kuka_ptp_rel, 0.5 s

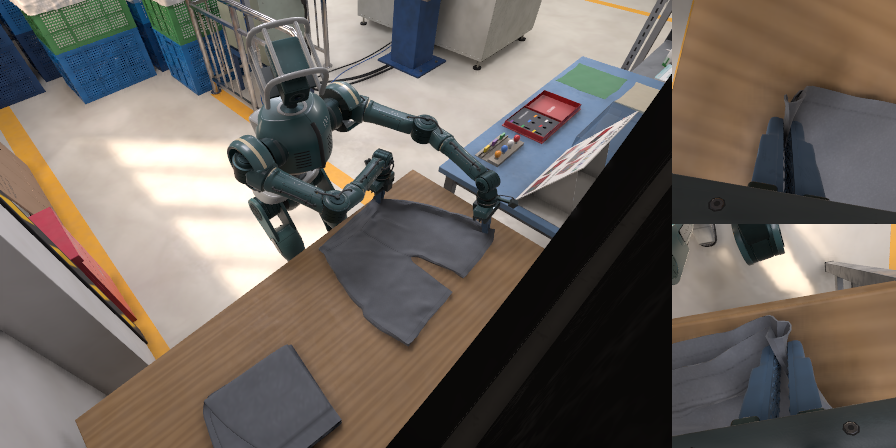R joints 75 -16 -96 85 76 -87 -77, 283 173 823, -1 0 -100, 0 100 0, 9. L joints 81 26 -89 39 84 -68 17, 678 296 840, 24 -1 -97, 5 -100 2, 4. Torso joints 353. Base. Camera 937 -690 1945, -47 44 -76, 72 69 -5

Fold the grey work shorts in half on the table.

R: PTP_REL {A1 0.79, A2 4.53, A3 1.94, A4 6.70, A5 -0.77, A6 1.33, A7 1.67}
R: GRIP(8.2)
L: PTP_REL {A1 3.99, A2 2.10, A3 -2.42, A4 9.34, A5 -1.32, A6 -1.23, A7 6.84}
L: GRIP(1.9)
SET_torso({t1 2.1})
